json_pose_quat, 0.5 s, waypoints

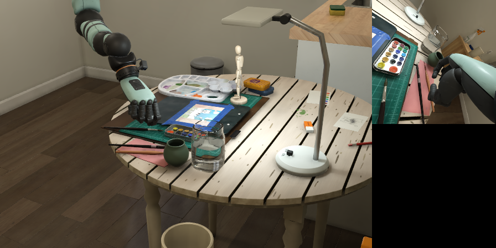R 428 -293 74, -2 -13 -99, 94 -33 3, 5, tips 16 32 108, 22 61 110, 5 44 74, -11 40 66, -27 37 60. Camera 1081 -1227 612, -44 79 -43, 88 48 -2
{"arm": {"position": [0.428, -0.293, 0.074], "rotation": [0.048, 0.816, 0.575, -0.043], "gripper": 0.005, "thumb": [0.016, 0.032, 0.108], "index": [0.022, 0.061, 0.110], "middle": [0.005, 0.044, 0.074], "ring": [-0.011, 0.040, 0.066], "little": [-0.027, 0.037, 0.060]}}

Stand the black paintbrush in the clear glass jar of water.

{"arm": {"position": [0.419, -0.289, 0.066], "rotation": [0.002, 0.940, 0.330, 0.089], "gripper": 0.006, "thumb": [0.016, 0.031, 0.108], "middle": [0.005, 0.044, 0.075], "ring": [-0.011, 0.040, 0.067]}}
